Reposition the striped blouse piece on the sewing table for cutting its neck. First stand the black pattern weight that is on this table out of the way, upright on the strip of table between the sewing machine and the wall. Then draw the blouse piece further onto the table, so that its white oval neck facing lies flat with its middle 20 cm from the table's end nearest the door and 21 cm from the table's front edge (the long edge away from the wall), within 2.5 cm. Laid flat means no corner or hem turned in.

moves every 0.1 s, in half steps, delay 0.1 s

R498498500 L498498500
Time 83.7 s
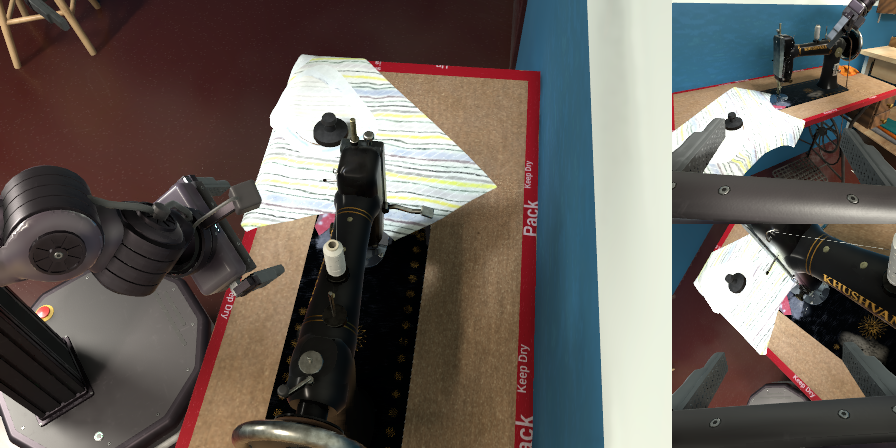C555 R460653359526576559552541425110e368592296 L389649470574520436434507425110e275667493

R499506512500500498500
R502518530498502496500 L496500500
R508532553497502494500
R514542572497504494500
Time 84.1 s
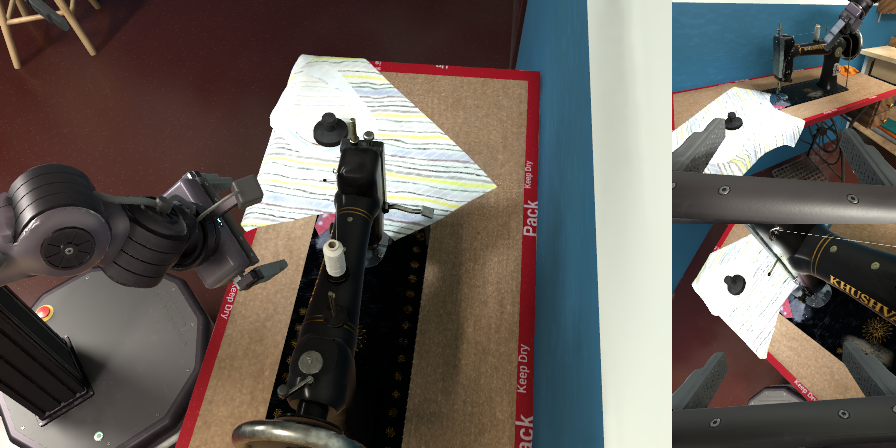C555 R461656363528576559552540424110e369593296 L389649470574521436434507425110e275667493

R514548584497504494500
R516548588495504491495
R516544590493506491500
R514542590491508493493
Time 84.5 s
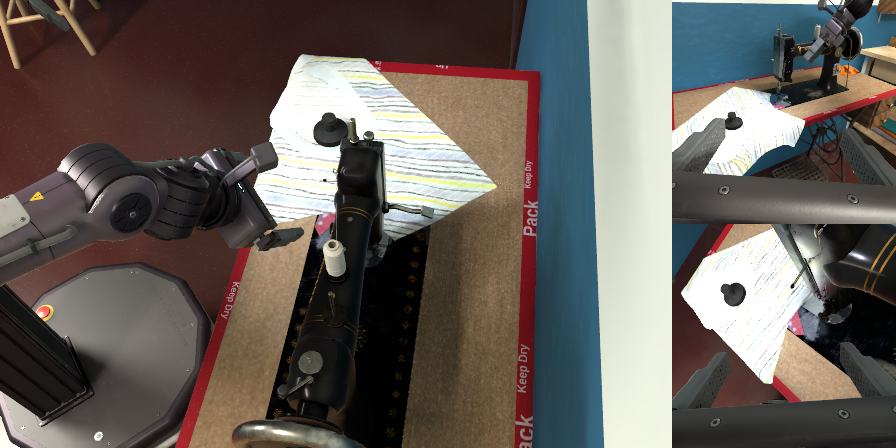C555 R464666382533576555551534421105e383596295 L389649470574521436434507425110e275667493

R513538592491508493500
R513536594489506493493
R513534594489508493500
R513532594489510495492
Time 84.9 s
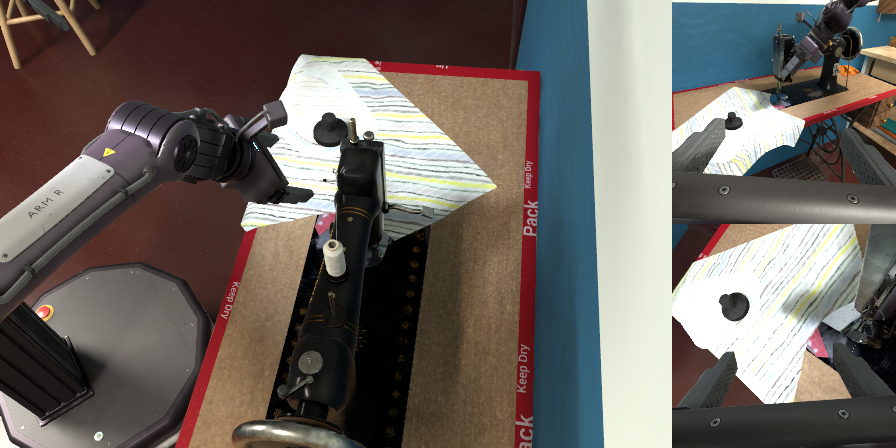C555 R468675403540579547549525416091e407603302 L389649470574521436434507425110e274667493

R511530594487510494500
R511528596487508492492e604556607
R509528596485510490500e596548622
R507528595485510490495
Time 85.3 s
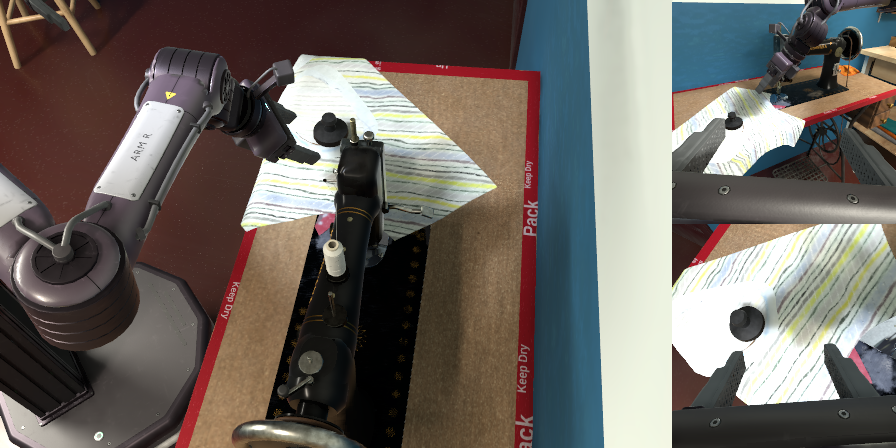C555 R471683424547581536543515411075e431616321 L389649470574521436434507425110e274667493

R504526589487510490500
R503522579487510490500
R501518561491508491500
R499512542495504493500
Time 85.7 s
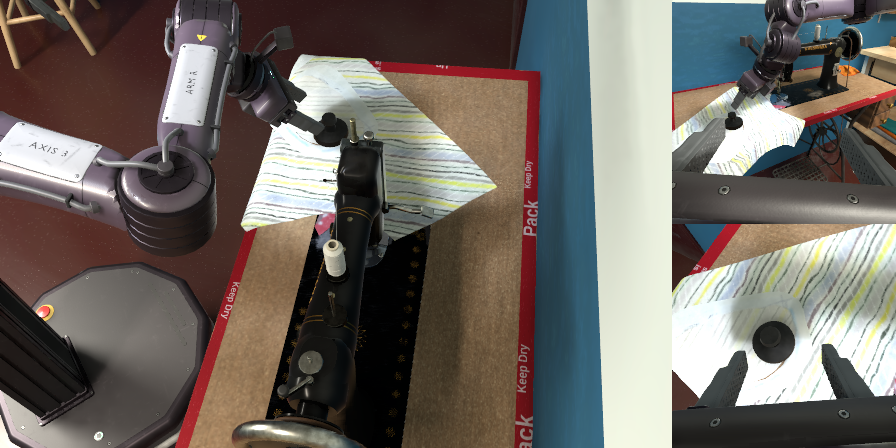C555 R472688443555580524537503407070e445624349 L389649470574521436434507425110e274667492

R497506522496502496500 L498498498
hold
hold
hold
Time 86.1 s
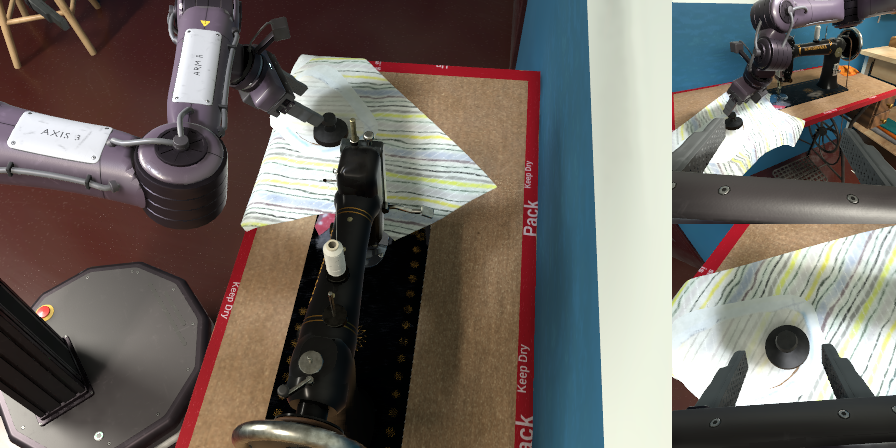C555 R472690447558579521535500406070e446627359 L389649470574520436434507425110e274667492

hold
hold
R498498498
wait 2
R500500498
R506514501
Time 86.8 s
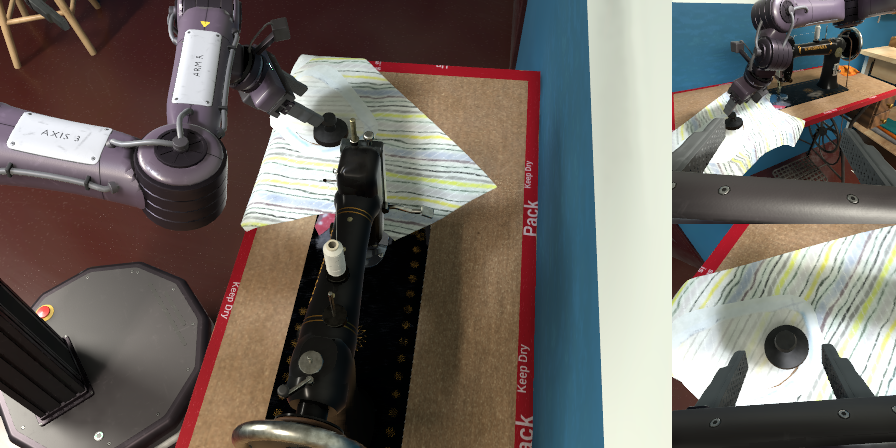C555 R472690447557579522535500407070e446627359 L389649470574520436434507425110e274667492

R512528503500500500492
R520538504
R524542505500500500484
R521536507
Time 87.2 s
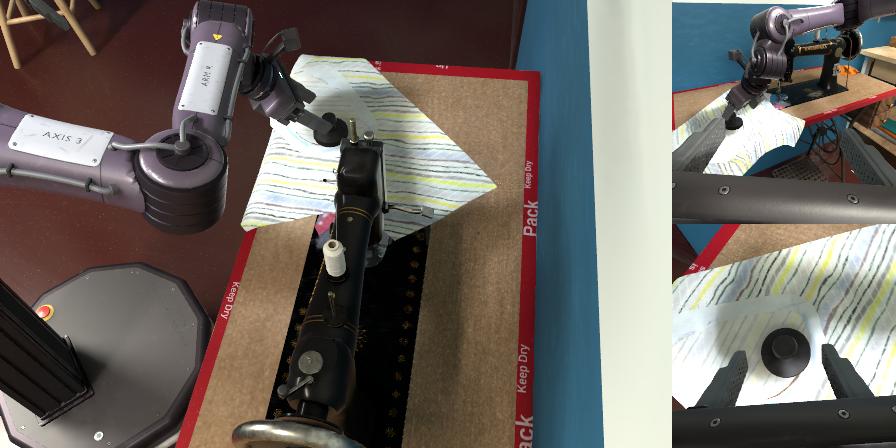C555 R476697448557579521535500406070e446628358 L389649471574521436434507425110e274667492

R517526506502500500484
R512520503
R510516501
hold
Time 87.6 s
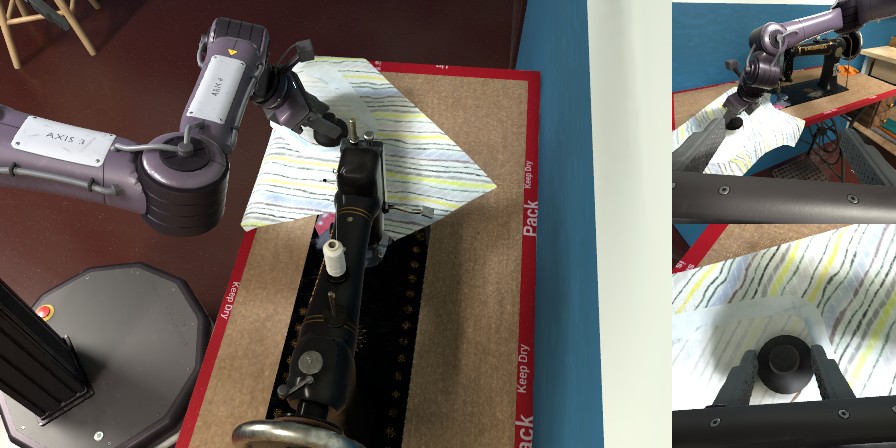C555 R479703449557579522535500406050e445630359 L389649471574521436434507425110e274667492

R500500500
hold
R498498498500500500460
R498498498500500500460
R500498500500500500460
hold
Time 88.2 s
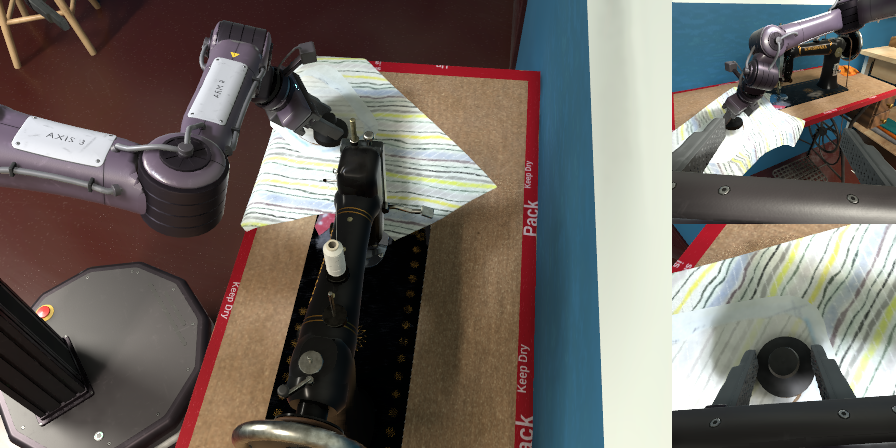C555 R480703449557579522535500406050e445630359 L389649470574520436434507425110e274667492

hold
R498498498500500500460
R498498498500500500472
hold
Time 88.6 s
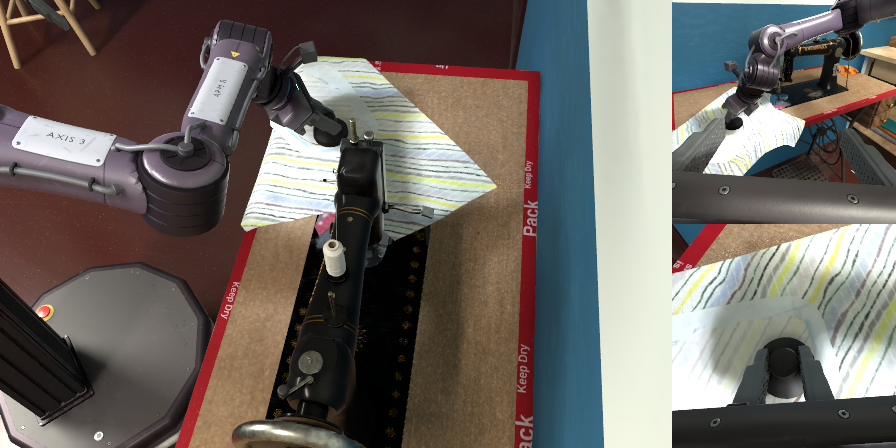C555 R480703449557579522535500406027e445630359 L389649470574520436434507425110e274667492

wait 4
R505476493500504500500
R516454482500508500500
R543446463500516500500
R565454441500524502500
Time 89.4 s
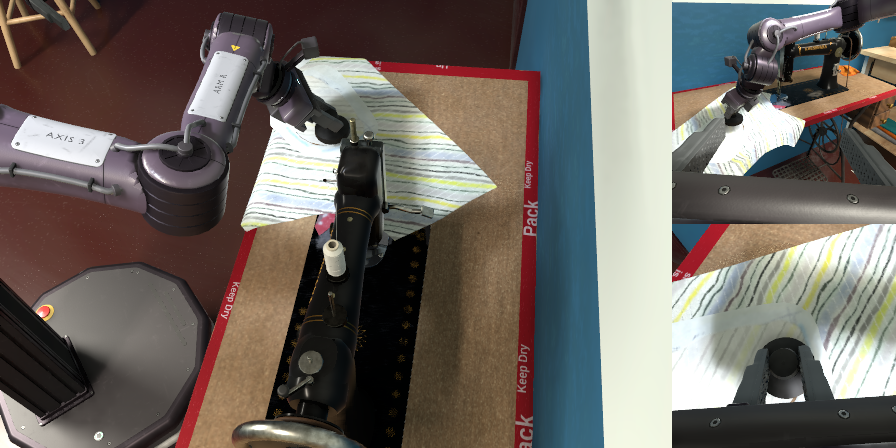C555 R482699448557579520533500405027e445629358 L389649471574521436434506425110e274667492

R579466429500530502500
R581478425500534502500e503482492
R581482425500534500500e502484496
R581482425500534500500e502488500
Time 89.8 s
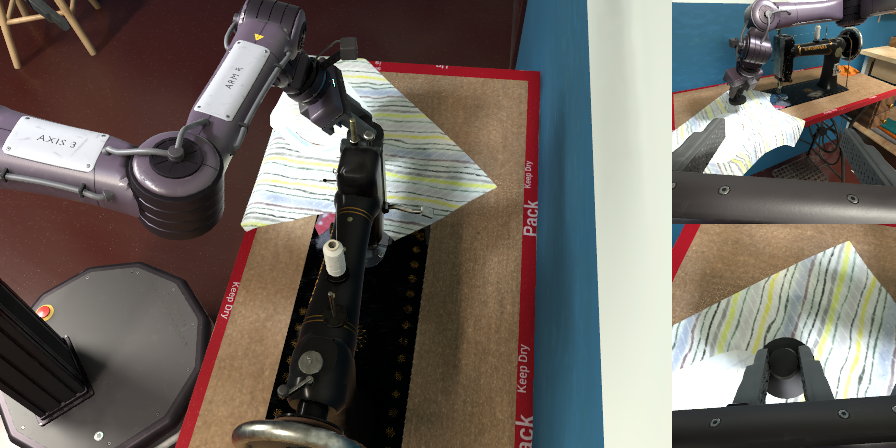C555 R498693433559581507511500401027e446625355 L389649470574521436434507425110e274667492

R578480422500534502500e504488504
R576476420500536502500
R572476418500536500500
R568474415500536500500
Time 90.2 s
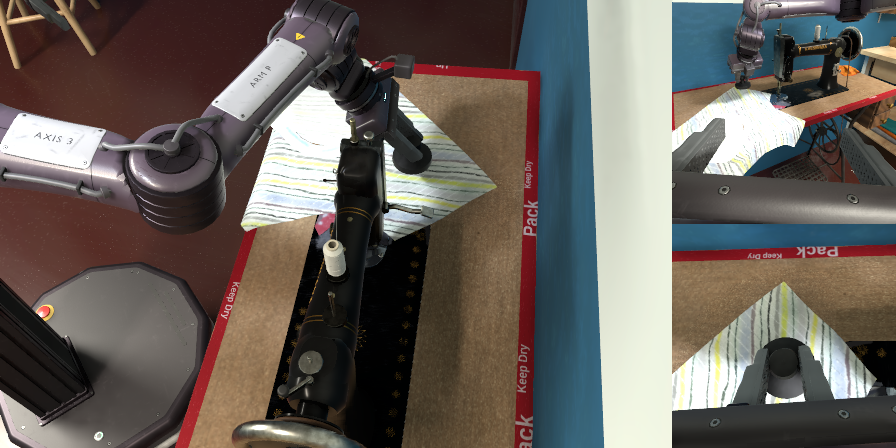C555 R517689417557582491485500401027e446622355 L389649470574521436434507425110e274668492

R559474410500534500500
R551474407500532500500
R544476402500532500500
R536480398500532500500
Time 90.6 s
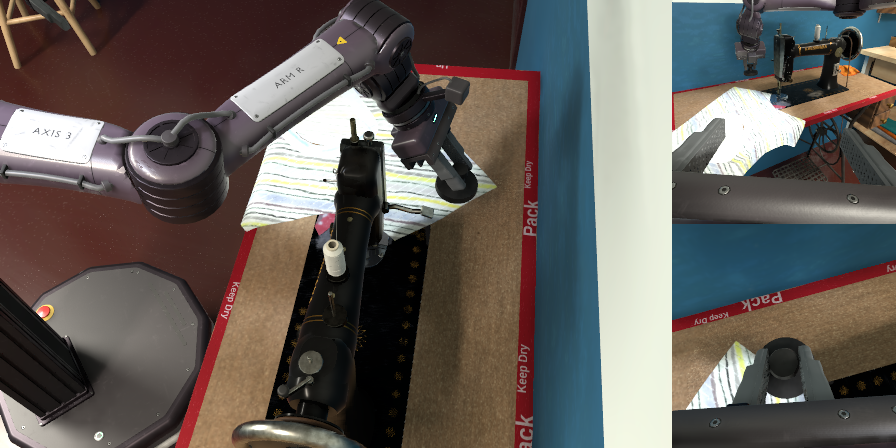C555 R531684397552582477460500409027e447620356 L389649470574521436434507425110e274668492

R529486393500532500500
R521490392500534500500
R511500391500534498500
R501510391498536498500
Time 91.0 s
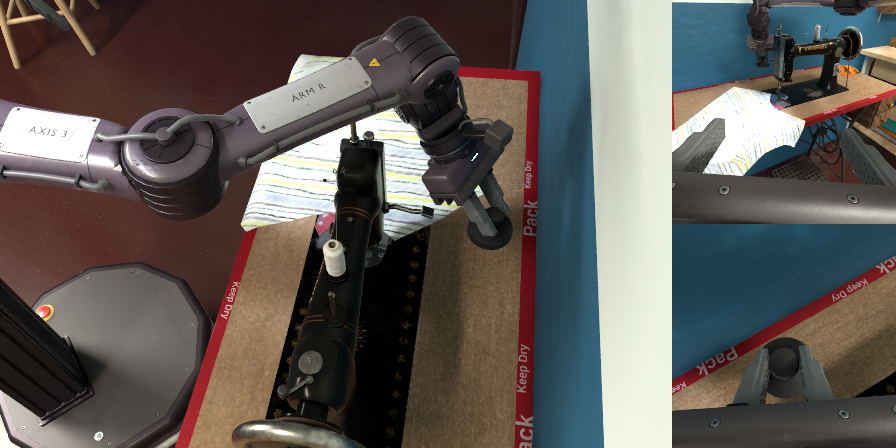C555 R539682374544583465438500422027e447618356 L389649470574521436434507425110e274668492

R488524394496536498500
R481536405496536496500
R475544419495532495500
R475546439494526497500
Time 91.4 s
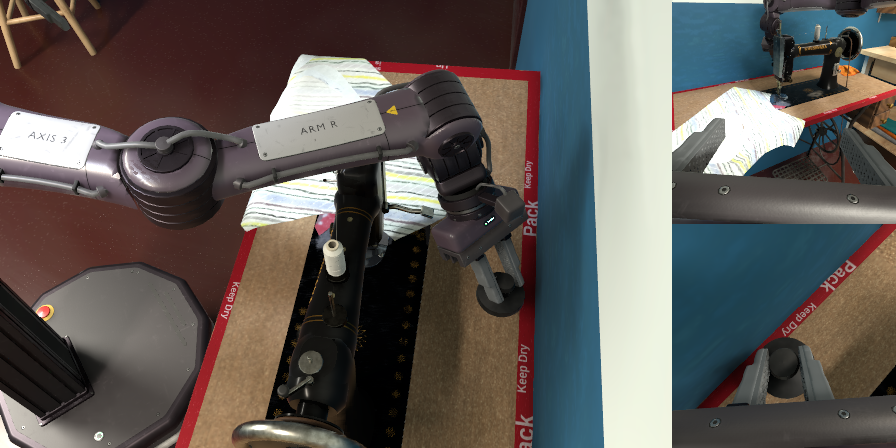C555 R539688350534582453419500442027e447620354 L389649470574521436434507425110e274668492

R478540461496518498500
R484528480498512498500
R489512491
hold
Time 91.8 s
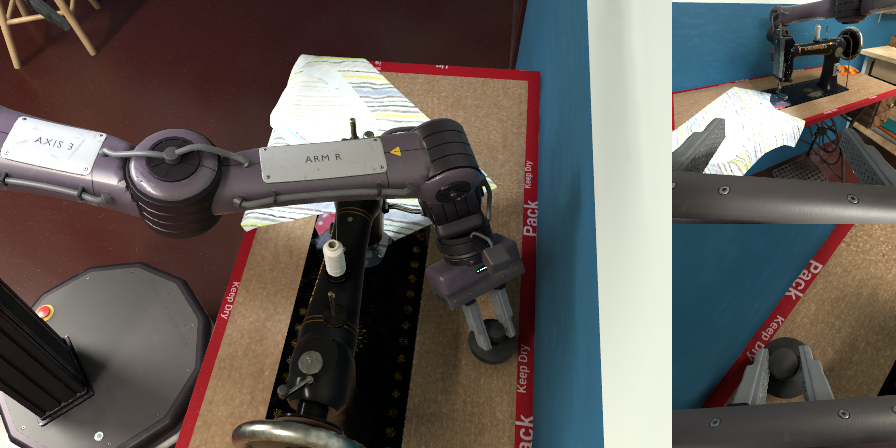C555 R535698340527580446411500455027e446624355 L389649470574521436434507425110e274668492

hold
hold
R496494502498500500500
R496496500
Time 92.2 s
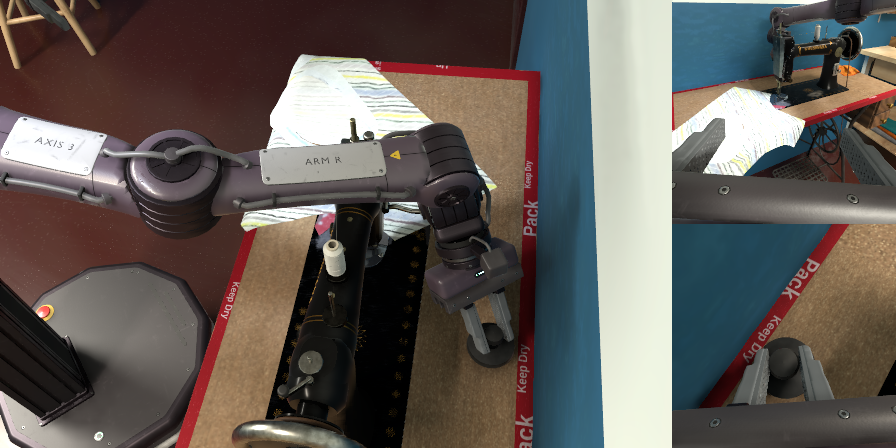C555 R535699340527580446411500455027e446624355 L389649470574521436434507425110e274668492

R494506497500502500500
R493518495500504500500
R492520497
R494518497498500498523
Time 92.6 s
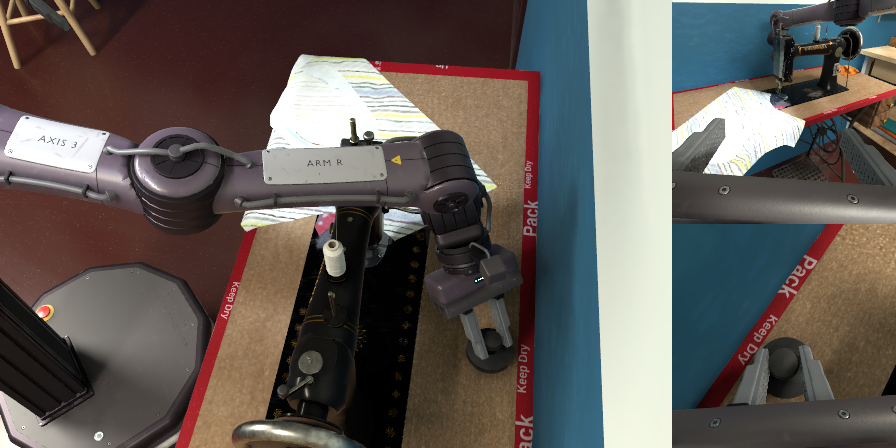C555 R534702339526579445410500457027e446625357 L389649470574521436434507425110e274668492

hold
R494498499500500500500
hold
hold
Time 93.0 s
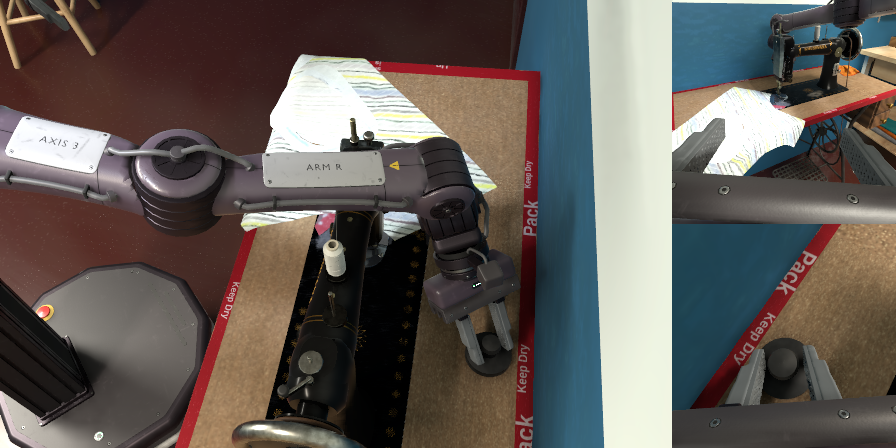C555 R534704338526579445410500457042e446627357 L389649470574521436434507425110e274668492

hold
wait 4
R494496501
hold
hold
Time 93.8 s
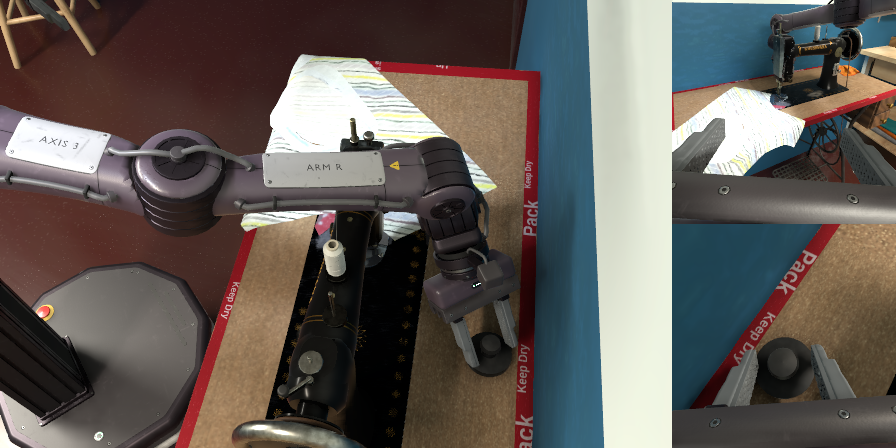C555 R534704339526579445410500457050e446627357 L389649470574521436434507425110e274668493

hold
R501476506500498500500
R506452517502494500500
R510432533502490500500
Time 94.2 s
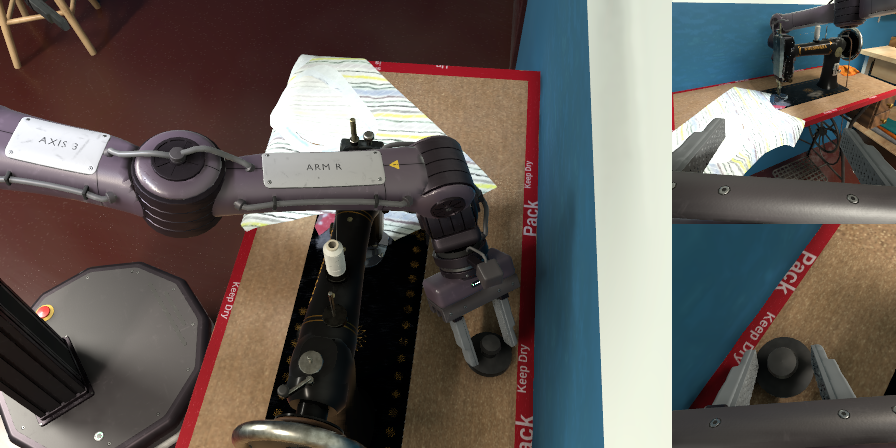C555 R534702339527579445410500456050e446626356 L389649470574521436434507425110e274668493

R514424550502488500500
R518428569502484500500
R516440584500482500500
R513458594498482500500
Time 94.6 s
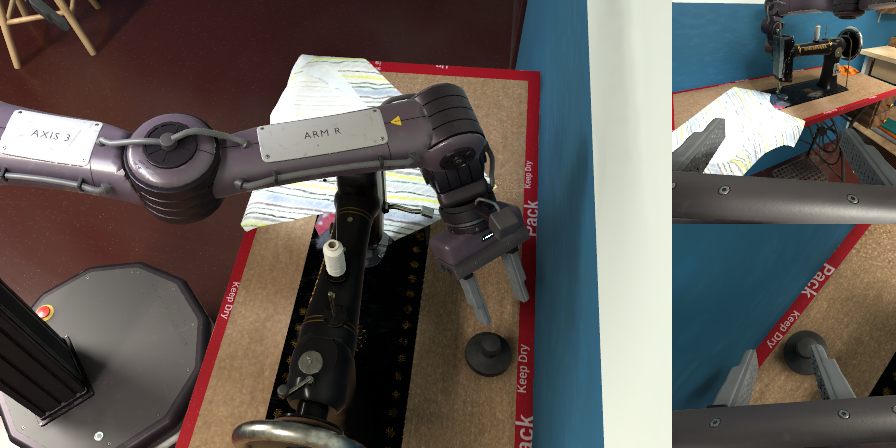C555 R538687350531580449415500448050e447620357 L389649470574521436434507425110e274668493

R510472600498482500500
R502484603496480498500
R494496604496480496500
R486508601496480498500
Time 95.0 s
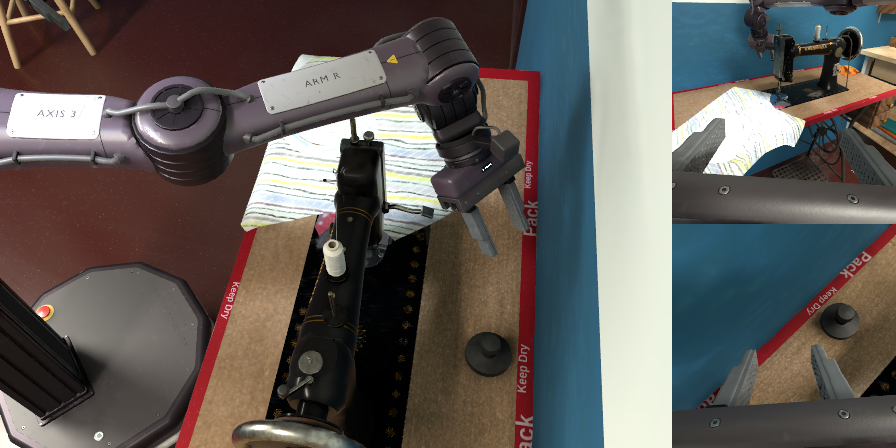C555 R541681372539579453423500436050e448617367 L389649470574521436434507425110e274668493

R480518598496480498511
R475526596496478496500e497512528
R469532593498478496530e495516524
R462536588498480496500
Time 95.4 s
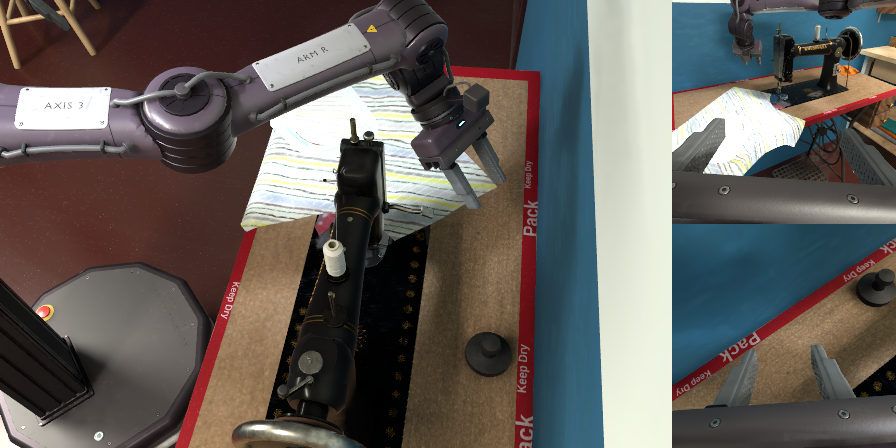C555 R537685394548577457434500425052e448620373 L389649470574521436434507425110e274667492

R458540586496480496532
R454540583496480496500
R453540579496480496516
R454536569496482496500
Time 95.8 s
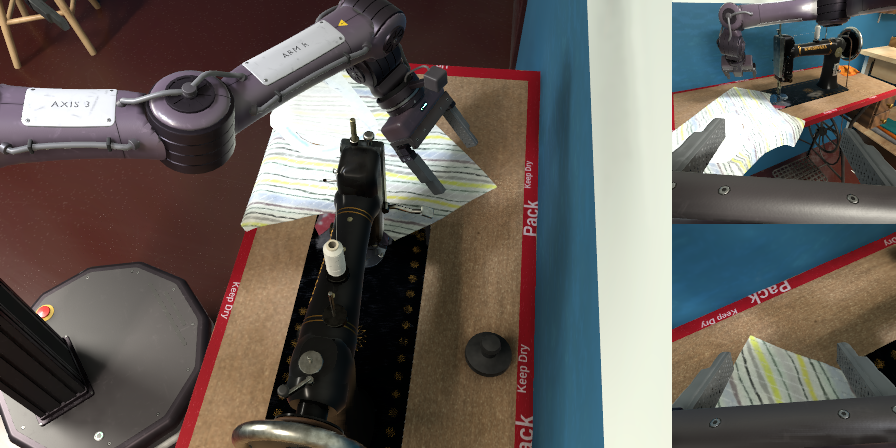C555 R528694413557574464447500415099e447625377 L389649470574521436434507425110e274667492

R459528560496486496500
R469520543498490498500
R481512528498494498500
R489506511
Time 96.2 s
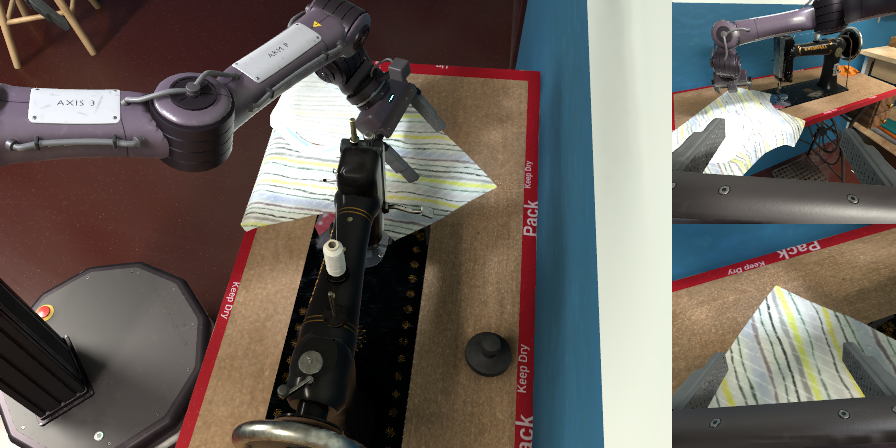C555 R519700426563571469457499410110e445629381 L389649471574520436434507425110e274667492

R496502502500498500500
hold
hold
hold
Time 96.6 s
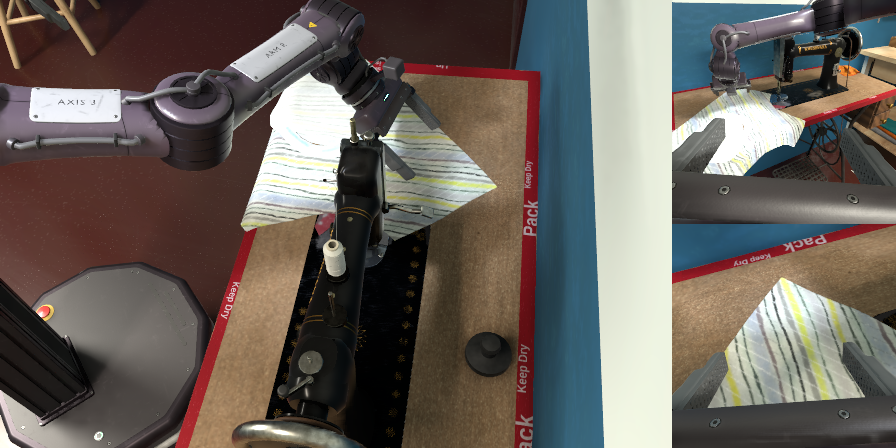C555 R518702428564571469458498409110e445630382 L389649471574521436434507425110e274667492

hold
hold
R498498496
hold
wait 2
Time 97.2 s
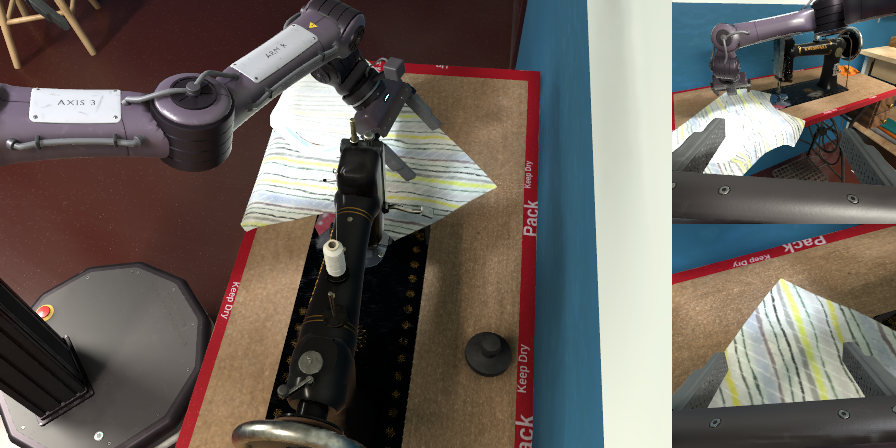C555 R518701428564571469458499409110e445630382 L389649470574521436434507425110e274667492

R496516504
R493532509
R493534507
R498524500500502500500
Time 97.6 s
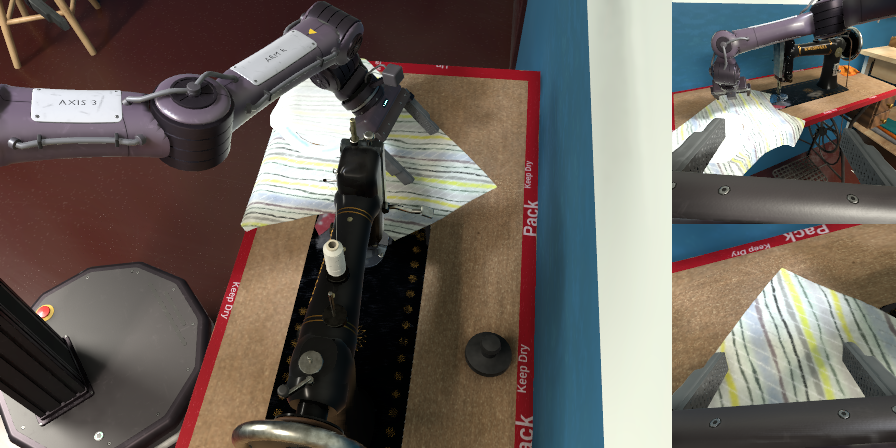C555 R518706429564571469458498409110e444631383 L389649470574521436434507425110e274667492

R505514478500508500500
R511508459500514500500
R519508440500520502500
R522506430498522502500
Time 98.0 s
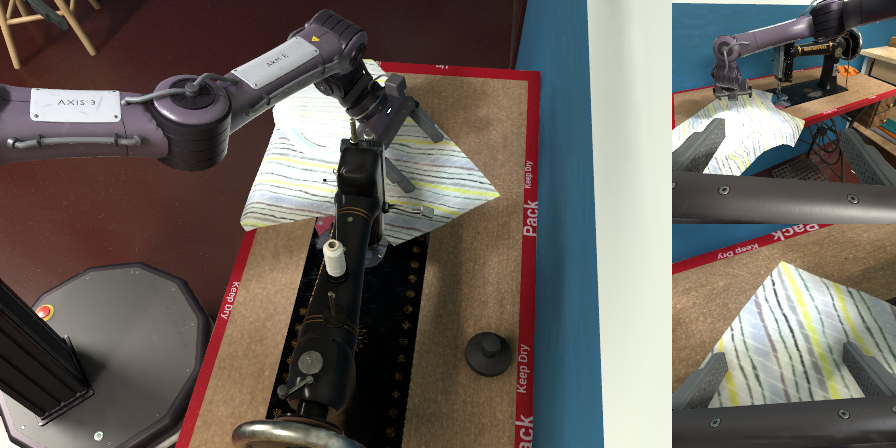C555 R519708425562570466451500413110e443633384 L388649471574520436434507425110e274667492

R523506426498524502500
R523506426498526502500
R523506426498526504500
R520506430498524504500
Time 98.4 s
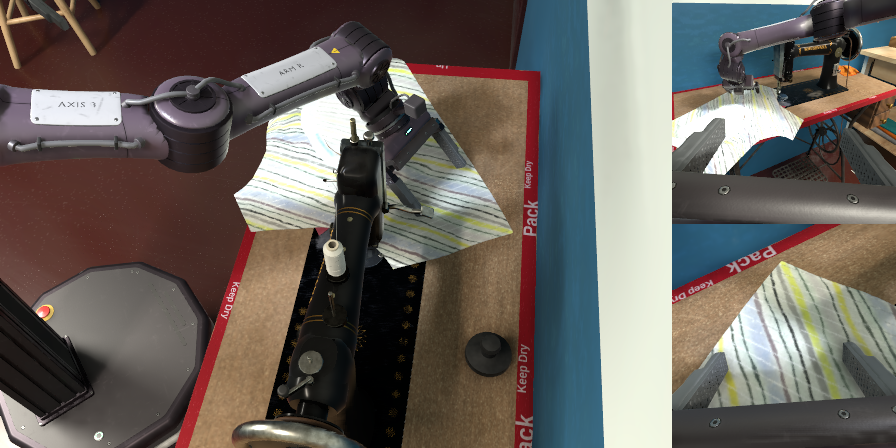C555 R525708411555570455437500423110e444633384 L389649471574520436434507425110e274667493

R518506430498524502500
R518506432498522502500
R514506445498518504500
R507506461500512504500
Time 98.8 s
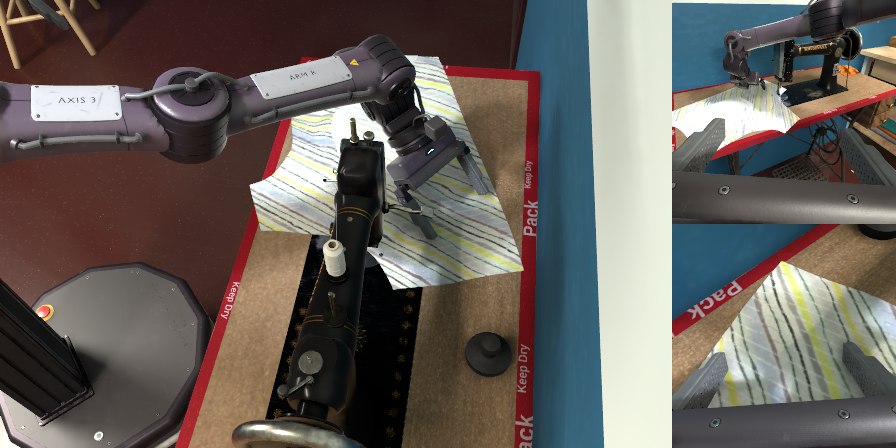C555 R530708398547570447425500434110e443632387 L389649471574520436434507425110e274667493

R499506476
R498506484498504502500
R495506489
hold
